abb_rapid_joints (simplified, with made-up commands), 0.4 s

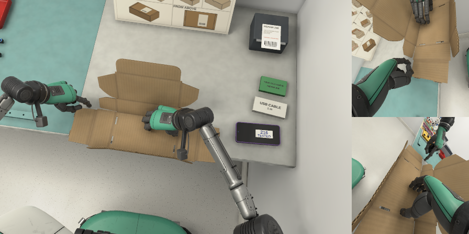R joints 33 31 -42 91 67 -67 -54, 467 -76 818, 9 -1 -100, 12 99 0, 68, tips 17 6 125, 21 90 125, 4 89 125, -13 90 122, -28 90 109. L joints 29 45 -33 94 64 -68 -28, 485 229 836, -9 11 -99, -62 77 14, 0, tips 32 -78 95, 29 -110 121, 5 -40 64, -10 -37 59, -22 -38 54. Torso joints 306. Base. Camera 148 -140 1829, 34 2 -94, 14 -99 3
T_ROB_R: MoveAbsJ [32.7,31.2,-41.8,91.2,67.1,-66.5,-53.6], v10, fine, tool0;
T_ROB_R: g_MoveTo 68.0;
T_ROB_R: Set_thumb [17.3,6.4,124.8];
T_ROB_R: Set_index [21.1,89.5,125.2];
T_ROB_R: Set_middle [3.7,89.3,124.9];
T_ROB_R: Set_ring [-12.9,90.2,121.8];
T_ROB_R: Set_little [-27.5,90.3,108.8];
T_ROB_L: MoveAbsJ [29.1,45.4,-32.5,94.0,64.2,-67.7,-28.4], v10, fine, tool0;
T_ROB_L: g_MoveTo 0.0;
T_ROB_L: Set_thumb [32.5,-78.2,94.7];
T_ROB_L: Set_index [28.9,-109.9,121.4];
T_ROB_L: Set_middle [5.4,-40.1,63.9];
T_ROB_L: Set_ring [-10.1,-37.2,59.2];
T_ROB_L: Set_little [-21.9,-37.8,54.2];
Set_torso [306.1];
Set_base [0.0,0.0,0.0];

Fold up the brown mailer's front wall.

T_ROB_R: MoveAbsJ [32.4,30.6,-42.1,89.0,67.2,-65.6,-55.2], v30, fine, tool0;
T_ROB_R: g_MoveTo 70.3;
T_ROB_R: Set_thumb [14.0,3.5,124.4];
T_ROB_R: Set_index [21.2,88.4,126.1];
T_ROB_R: Set_middle [4.3,90.2,125.7];
T_ROB_R: Set_ring [-13.0,90.6,121.6];
T_ROB_R: Set_little [-27.9,91.6,108.0];
T_ROB_L: MoveAbsJ [31.1,45.8,-32.0,95.3,65.1,-70.6,-27.1], v60, fine, tool0;
T_ROB_L: Set_thumb [32.9,-78.7,94.8];
T_ROB_L: Set_index [28.9,-109.6,121.5];
T_ROB_L: Set_middle [5.4,-40.2,63.8];
T_ROB_L: Set_ring [-10.2,-37.2,59.0];
T_ROB_L: Set_little [-21.7,-37.8,54.2];
Set_base [0.2,0.0,0.0];
